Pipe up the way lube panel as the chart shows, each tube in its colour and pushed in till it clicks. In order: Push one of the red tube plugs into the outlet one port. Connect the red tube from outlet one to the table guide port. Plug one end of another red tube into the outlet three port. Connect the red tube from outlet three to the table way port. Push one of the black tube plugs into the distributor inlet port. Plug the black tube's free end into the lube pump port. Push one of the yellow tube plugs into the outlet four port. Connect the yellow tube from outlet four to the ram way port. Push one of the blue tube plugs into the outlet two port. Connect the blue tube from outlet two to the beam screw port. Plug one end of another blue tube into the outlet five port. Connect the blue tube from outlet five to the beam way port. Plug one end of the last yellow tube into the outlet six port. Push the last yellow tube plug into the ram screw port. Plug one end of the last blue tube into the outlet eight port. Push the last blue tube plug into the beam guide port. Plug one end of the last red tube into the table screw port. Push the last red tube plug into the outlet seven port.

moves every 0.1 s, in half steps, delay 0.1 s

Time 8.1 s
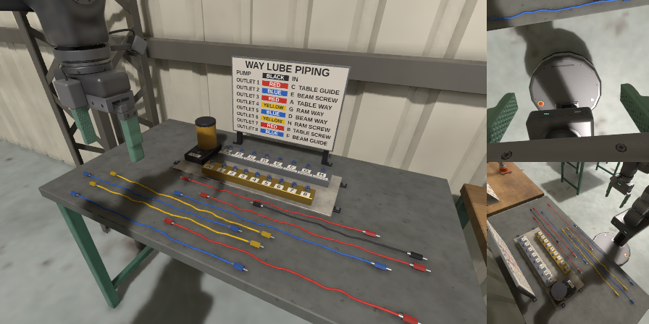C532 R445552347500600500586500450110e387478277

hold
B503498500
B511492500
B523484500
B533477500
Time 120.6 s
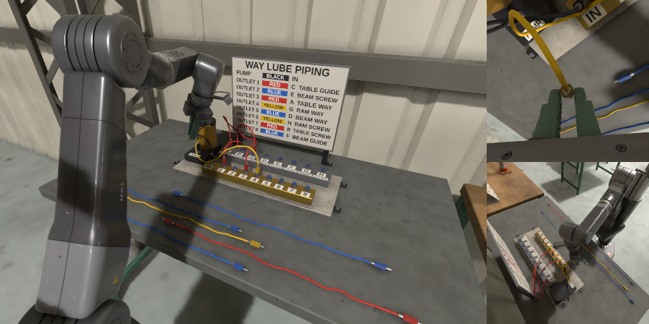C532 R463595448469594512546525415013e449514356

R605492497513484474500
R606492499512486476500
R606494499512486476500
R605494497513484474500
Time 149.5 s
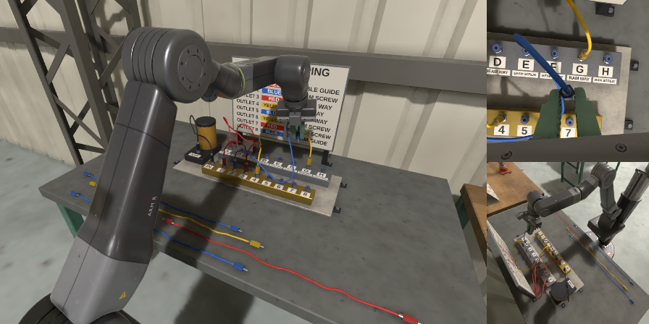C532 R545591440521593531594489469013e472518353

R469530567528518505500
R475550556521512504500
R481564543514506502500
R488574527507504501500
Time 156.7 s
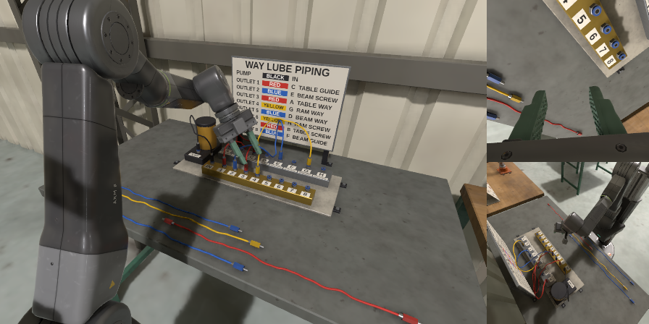C532 R507596410547586478579470553044e449508346

R470522450470478491500
R470522450471478489500
R470522450471480489500
R471526453471480489500
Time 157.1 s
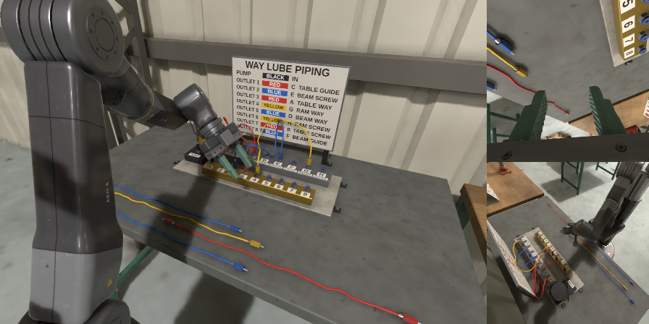C532 R500601398559574468565480573044e443507344

R472530454472478492500
R473532453472478492500
R475536457473480491500
R478542462474482492500
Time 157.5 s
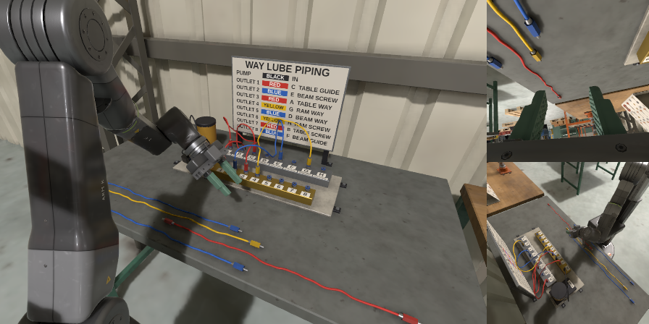C532 R494607389568564464553491584044e440507345

R482544466479486493500
R487542473489490495500
R491532483496496499500
R497514492
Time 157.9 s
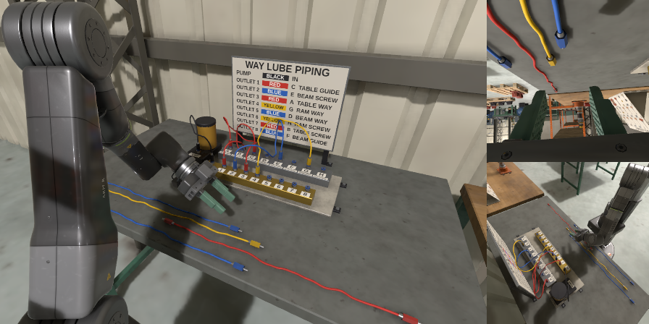C532 R491617383575556463544500590044e437510351

R500504497
hold
hold
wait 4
R513522493500500500480
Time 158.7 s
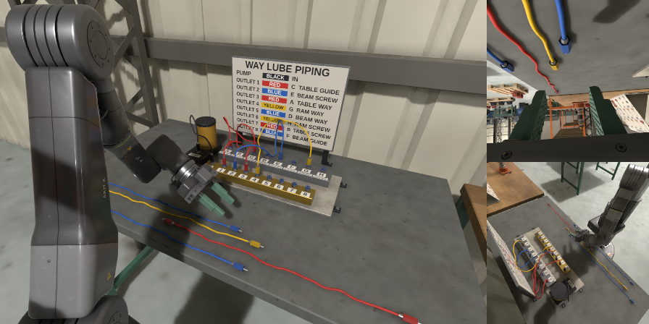C532 R490618383574556463545500590044e437511353

R525546488
R527558487
R522558488
R513548493
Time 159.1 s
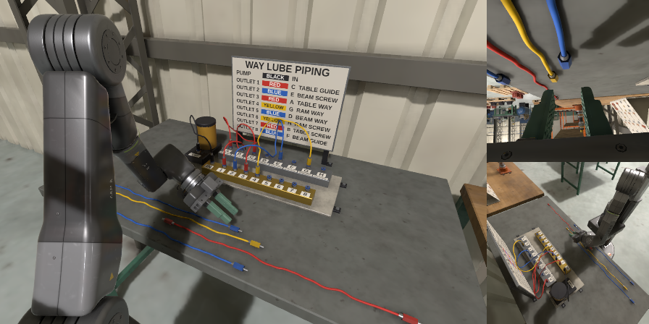C532 R495628381574556463545501589024e441517361

R504534496
R500518497
hold
hold
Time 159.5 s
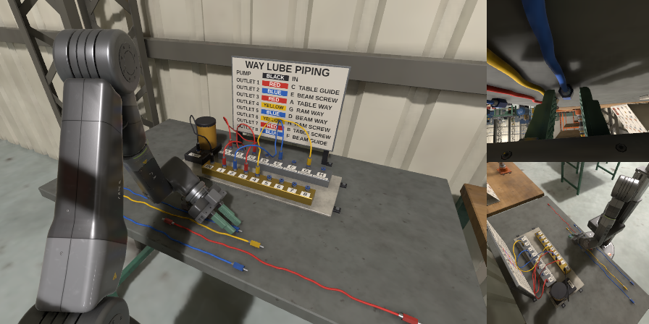C532 R496634380574556463545500590024e441520365

R499498499501500499476
hold
hold
hold
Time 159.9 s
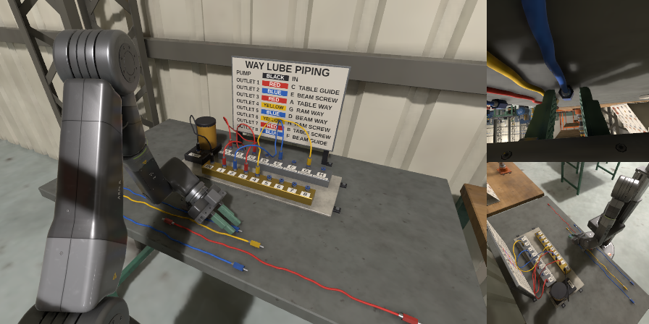C532 R496634380574556463545500590024e441520365

hold
hold
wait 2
R503478503
R506460506501500501500
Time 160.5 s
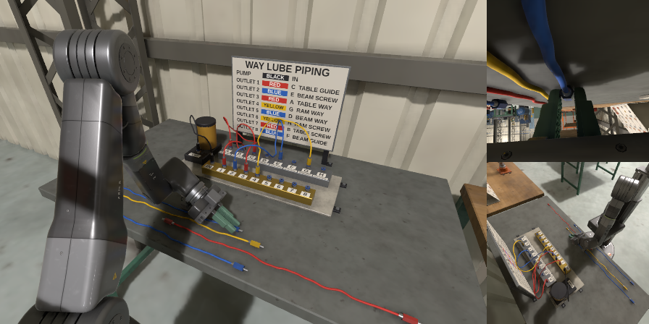C532 R496634381574556463545500590013e441519364

R506456506506504503500
R503462506510508504500
R504464507519514507500
R506462508526520508500
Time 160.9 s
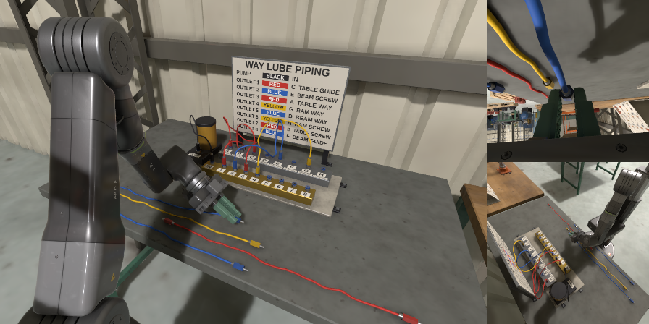C532 R497625382571560463548496587013e442513355

R507462510528522508500
R509466511529522511500
R509468514529522511500
R510468515529522511500
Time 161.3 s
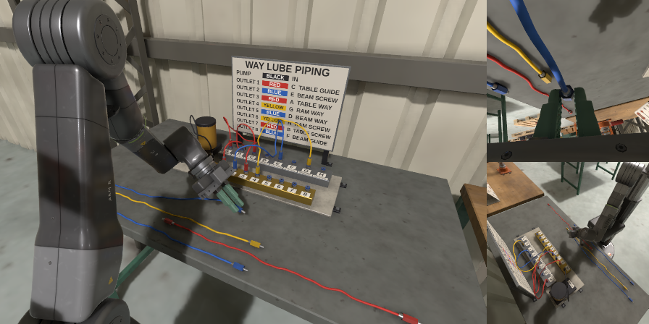C532 R499618385561572466563483576013e444507345

R510470518530522509500
R513472521530522509500
R513474524529522511500
R513478524529522511500
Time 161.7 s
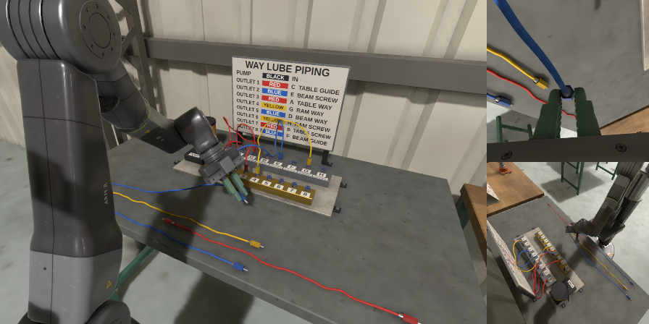C532 R501612389551582473574473561013e445505340

R513482527530522509500
R515484528530522509500
R516488529529522511500
R516492529529522511500
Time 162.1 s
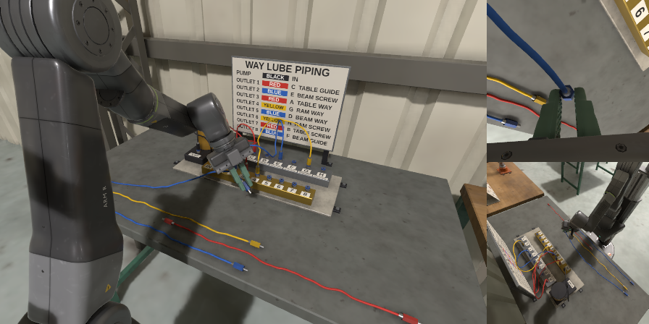C532 R504608395541590485585468541013e448504336

R516494529530522509500
R516494529530522509500
R516496529531522511500
R515500531530522512500
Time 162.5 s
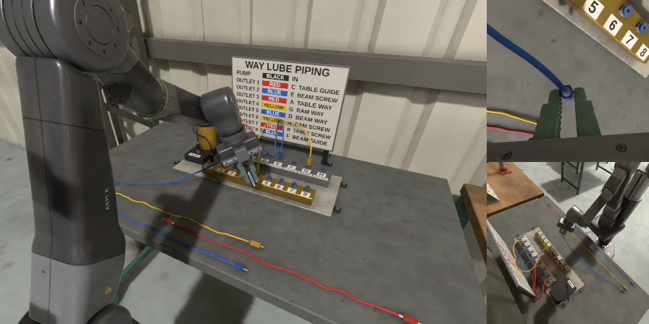C532 R508607403532595501594469516013e451503334

R516500529529522511500
R516502529530522509500
R516504529530522509500
R516504529529522511500
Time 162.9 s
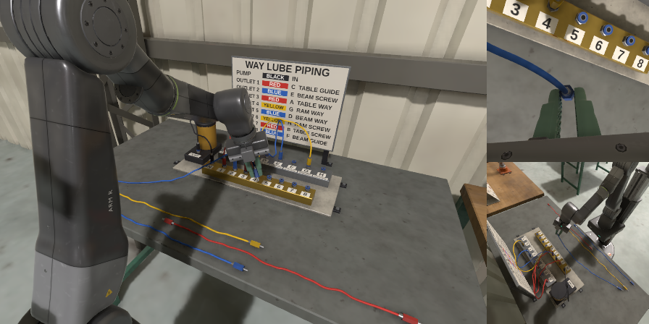C532 R512607409526595515597474496013e453504334

R516506529529520511500
R518508528530522509500
R516510526530522509500
R515512528530522509500
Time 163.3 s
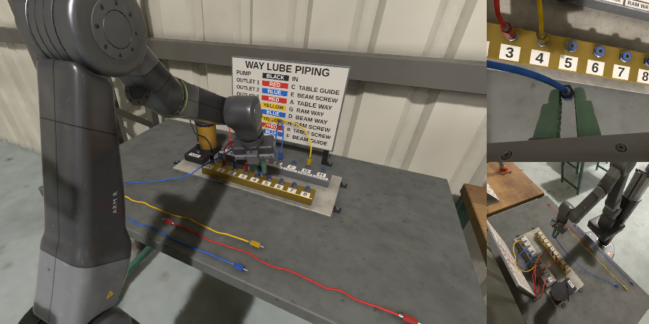C532 R516609416523591534595486473013e456505336

R516512526529520511500
R518512525526518508500
R516514526519514507500
R515518528510508504500
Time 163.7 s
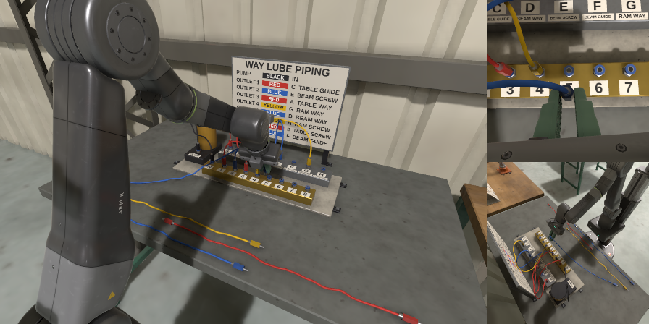C532 R520612422523585548591500458013e459507339

R516518529504504501500
R516516526
R509508517
hold
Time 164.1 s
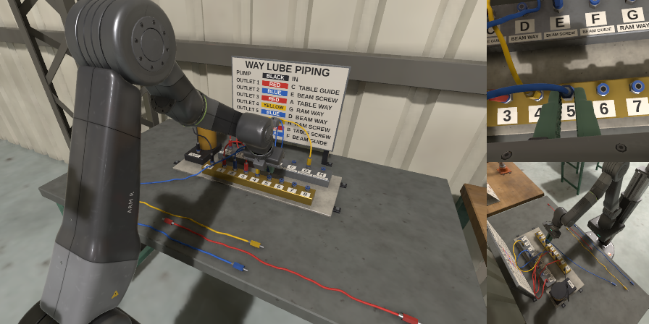C532 R523616428523584550589502455013e462510344

hold
hold
hold
hold
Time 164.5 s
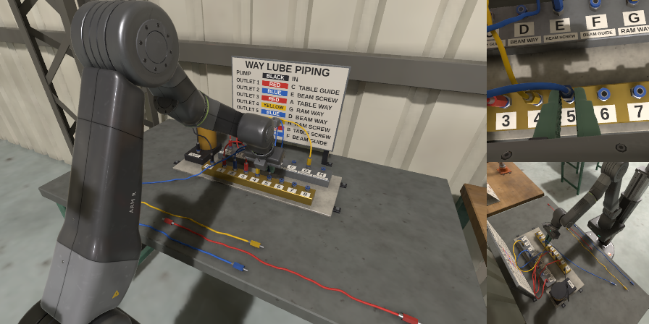C532 R523617429523584550589502455013e462510344

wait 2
R500500497
R500504497
R499508499
R499510499
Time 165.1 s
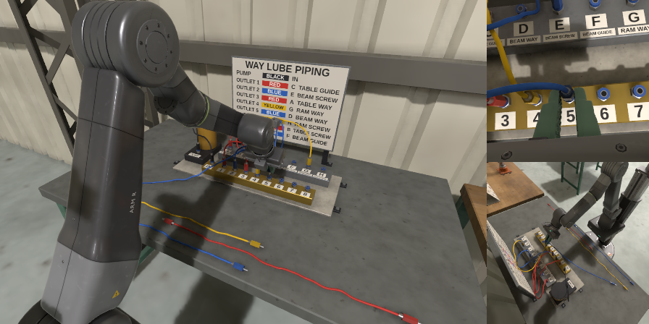C532 R524617429523584550589502455013e463510345

R499510499
R499510499
R499510499
R500510497
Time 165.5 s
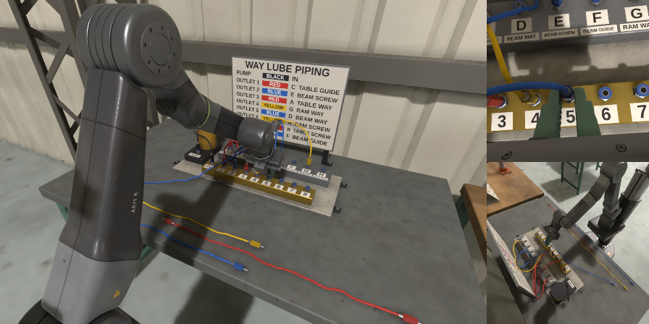C532 R523620429523584550589502455013e463511346

R500512497500500500500
R500516497
R500516497
R499520499
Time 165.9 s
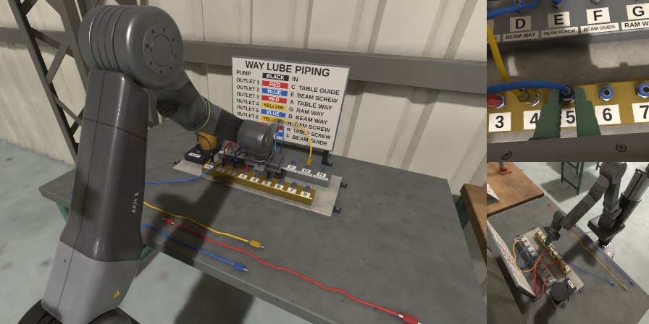C532 R523621429523583551589502455013e464511347

R499524499
R499524499
R500500500500500500500
R500500500499500501500
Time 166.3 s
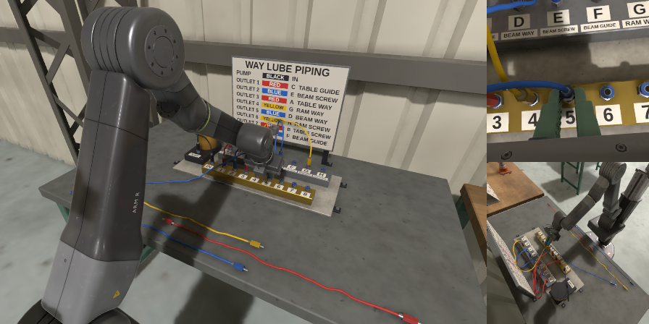C532 R523622429524582551589502455013e464512347

hold
hold
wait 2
R500496497499500501500
R500494497
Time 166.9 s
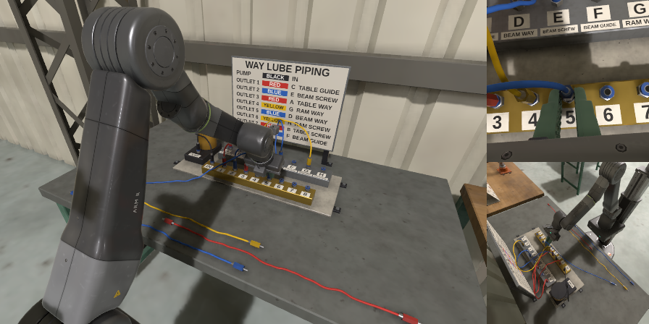C532 R523622429523583551589502455013e464512347

hold
hold
R499498499
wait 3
R500498497500500500511
hold
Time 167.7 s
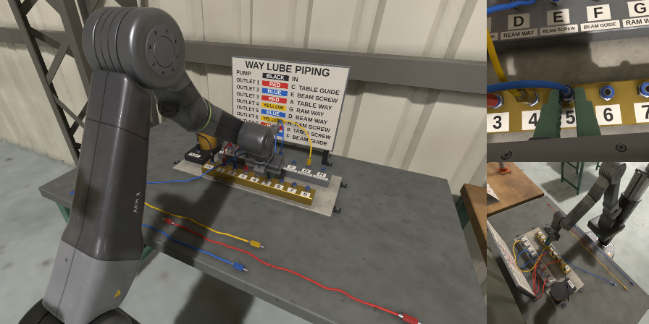C532 R523622429523583550589502455013e464512347

hold
hold
R497488494
R491462483
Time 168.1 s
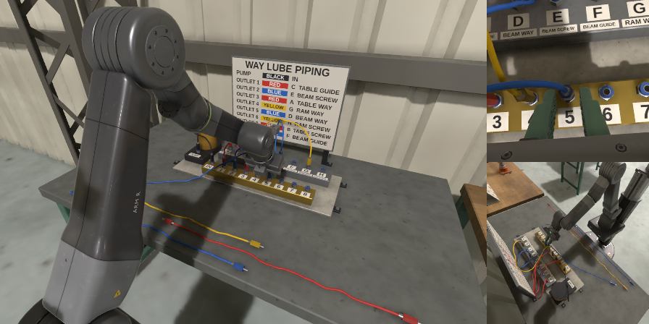C532 R523621429523583550589502455024e464511346

R488434475
R488416478499502501500
R481414485494504506500
R459426494490510516500
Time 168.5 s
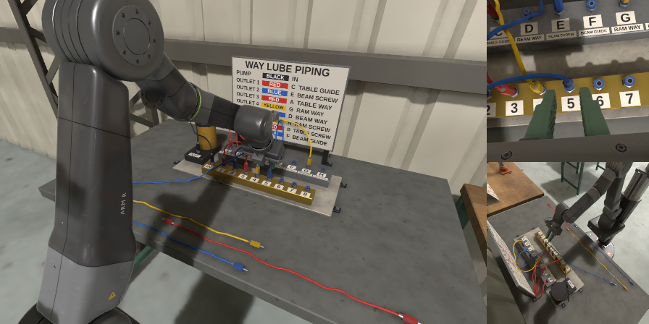C532 R521607425523584549589503454024e459506338

R438446502486514523500
R422466506484516526500
R415482508484518529500
R411492509484518529500
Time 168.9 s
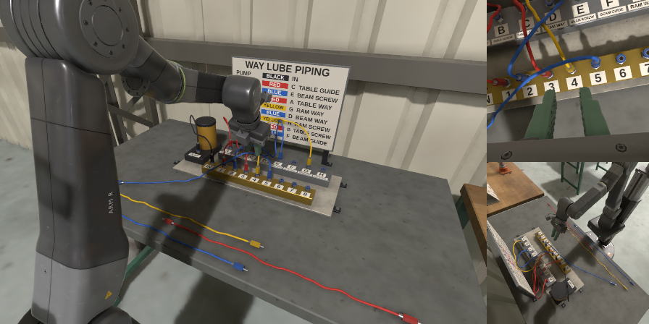C532 R507597425513591538582512444024e453503333

R411498509484518529500
R413500511482520530500
R413502511484518532520
R410502511484518532500
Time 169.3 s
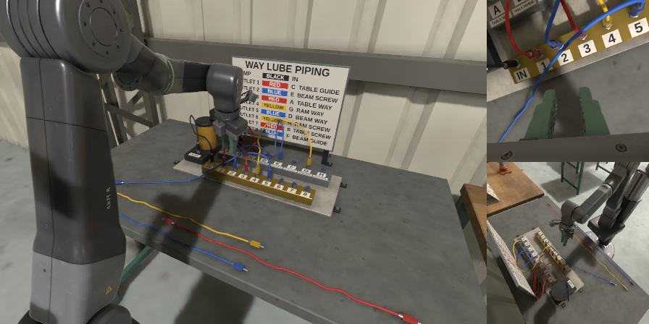C532 R488596428497597526569521431024e450504336

R411500509484518529500
R411500509484518529500
R411502509484518532500
R413500511484520532500
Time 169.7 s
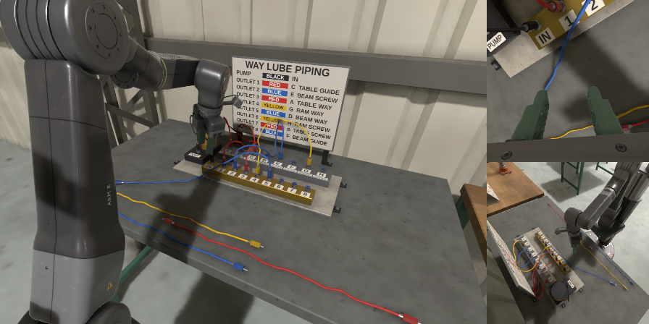C532 R467597430476596515551525418044e447506342

R413502511482520530500
R411502509484518529500
R411500509485518530500
R412500508484518532500
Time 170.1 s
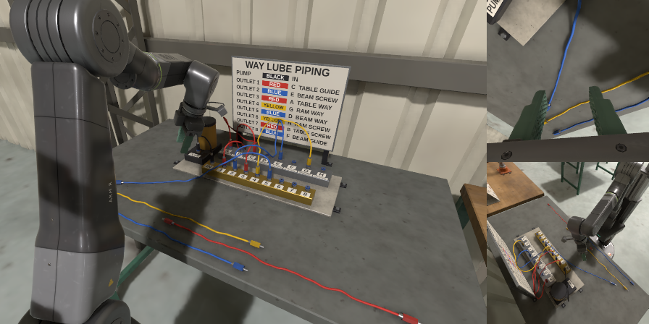C532 R450597433460591508536524410044e445508345

R412500508484518532500
R414500509485518530500
R414500509484520529500
R412502508484520529500
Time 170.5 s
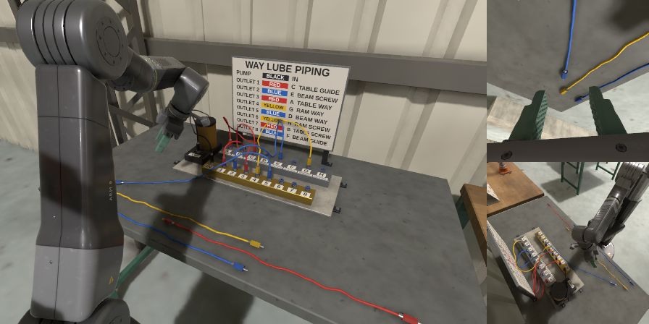C532 R428597435439579504515517403044e443510350

R414504509485520530500
R414510509485520530500
R417518509485518530500
R421526508485516527500
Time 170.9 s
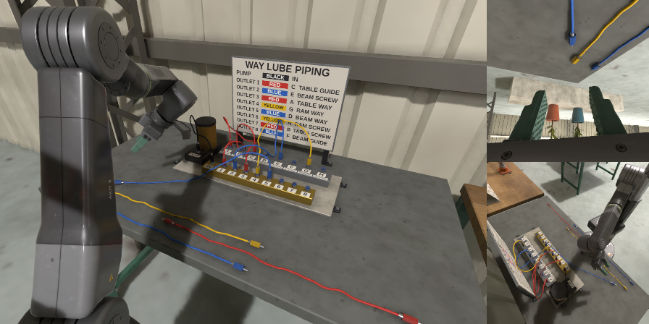C532 R412599437426567505500508400044e441512353

R435534504488514522500
R456538503495510514500
R475532501497506509500
R490516499
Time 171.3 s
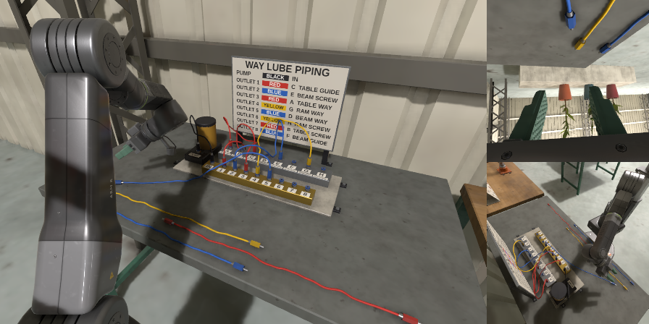C532 R399607439418556507491499400044e438516360

hold
hold
hold
R490522496501498499480
R479548493501496499500
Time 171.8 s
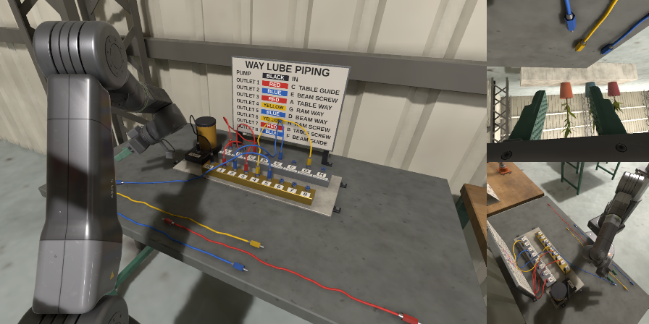C532 R398608439418556507491499400044e438517362

R469568489500494500500
R466576490501494501500
R472574492501494501500
R481566493
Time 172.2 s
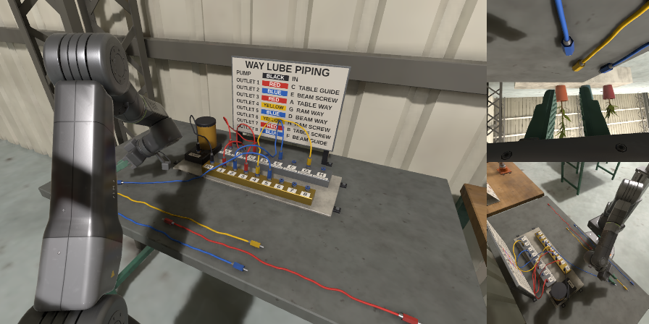C532 R391624437417556504495500400024e434524370

R491550495
R498534496501500499500
R500516497
hold
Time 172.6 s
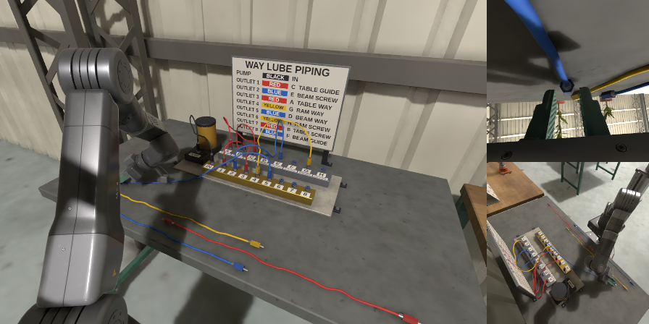C532 R389634437417556503496500400024e434528375

hold
R501498499500500500476
hold
hold
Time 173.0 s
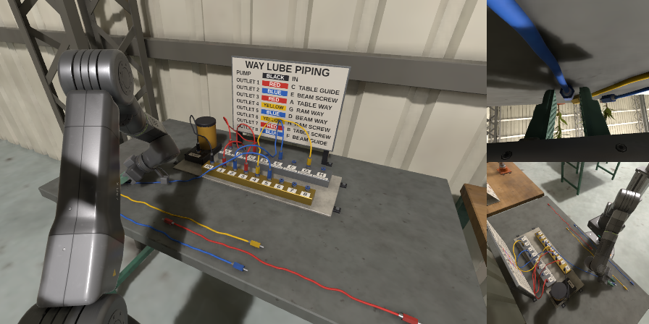C532 R389634437417556503496500400016e434529375

hold
hold
hold
R508474500
R517448502501498499500
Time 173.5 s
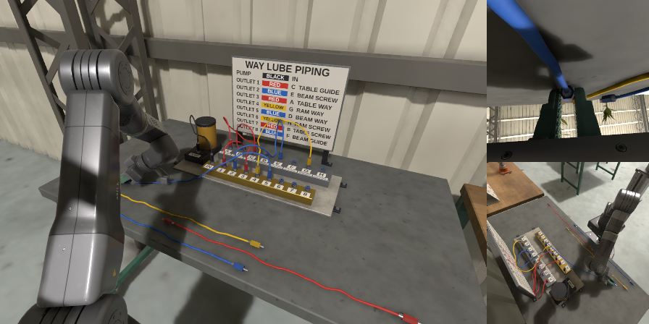C532 R390633437417556503496500400013e434528374

R526424502504494493500
R533410503508492486500
R540406505514488480500
R547410509516484474500
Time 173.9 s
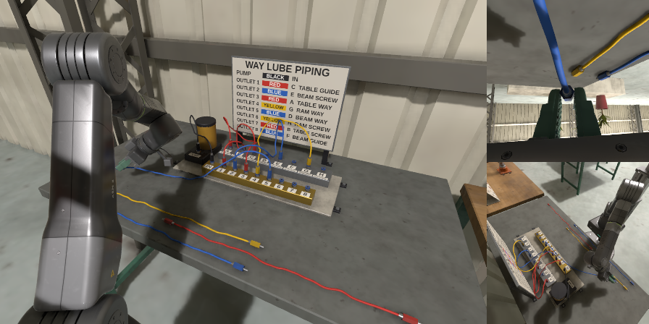C532 R397614438423564502503507400013e435518363

R560420513516482471500
R572432514516482471500
R584448516516482471500
R591462518516482471500
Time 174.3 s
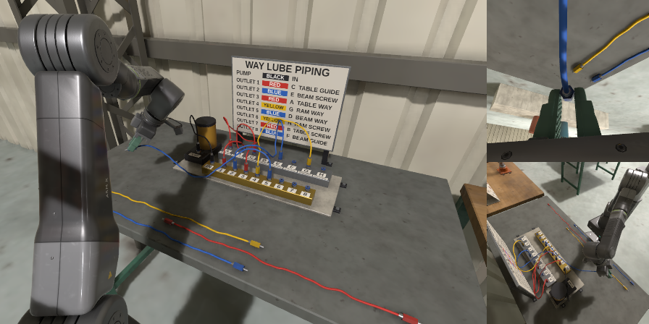C532 R412600442438579501519516403013e437514357

R595476519516482471500
R598484519518482470500
R598490519518482470500
R598492519518480470500
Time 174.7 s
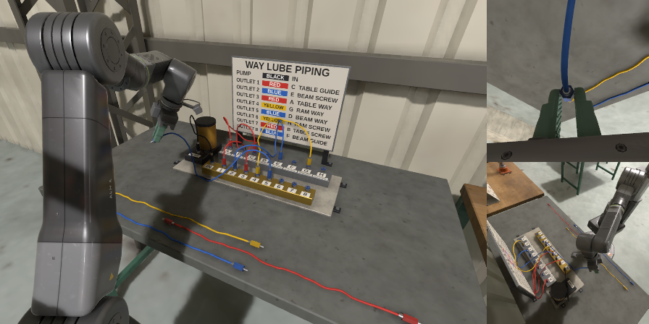C532 R431596446454589504534522408013e439513356

R598492519518482470500
R598492519518482473500
R600492520518482473500
R600494520518482470500
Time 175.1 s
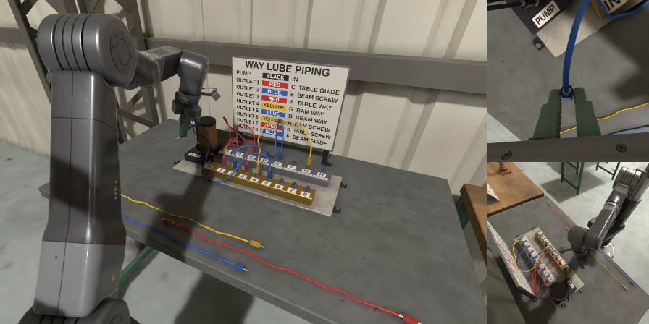C532 R455594451475596512553524419013e444514357

R598494519518482470500
R598492519518482470500
R600492520518482470500
R598492519518482470500
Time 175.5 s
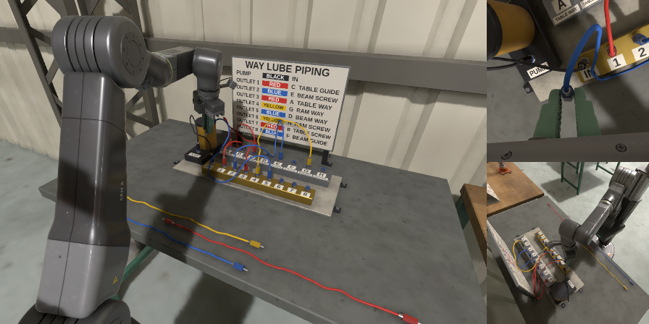C532 R477592456494597522569520430013e448515357

R598494519518482470500
R598492519519482471500
R600494520519482471500
R600498520518484470500
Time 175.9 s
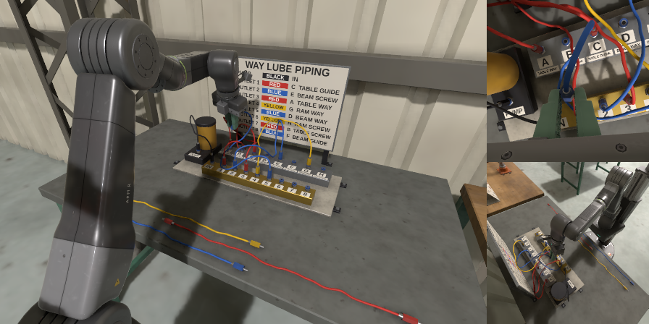C532 R495591460509594534580514441013e452515358

R595510519518484470500
R591524518518484473500
R580548515514486480500
R564570511510490484500
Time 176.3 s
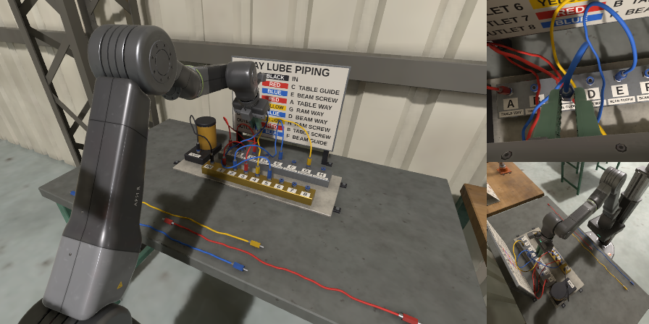C532 R518596464523585547588502453013e460519360

R540582507
R521580504
R510564501
R504546498
